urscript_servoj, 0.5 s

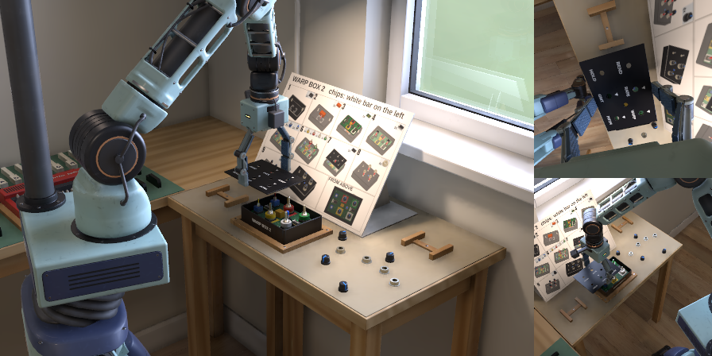R joints -7 43 41 101 -36 49 -44, 433 309 919, 1 2 -100, 95 32 1, 114. Torso joints 383. Base. Camera -163 -1256 1650, 33 85 -41, 93 -36 0
servoj([-0.1278, 0.7486, 0.7105, 1.7622, -0.6200, 0.8513, -0.7717])
rq_move(44)
set_torso([0.383])
set_base([0.000, 0.000, 0.0000])

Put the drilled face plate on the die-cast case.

servoj([-0.0204, 0.7569, 0.6675, 1.8423, -0.6495, 0.7658, -0.8475])
rq_move(60)
